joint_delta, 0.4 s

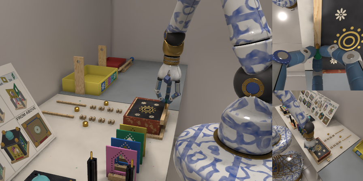R joints 7 20 -28 128 17 34 -34, 368 -184 898, 3 -1 -100, 97 -23 3, 9, tips 0 -11 146, 10 6 146, -13 7 146. Torso joints 528. Base. Camera 38 641 1273, 46 -81 -36, -86 -51 4

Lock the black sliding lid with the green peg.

R504516503503519484482491t500514492i481489487m519490488
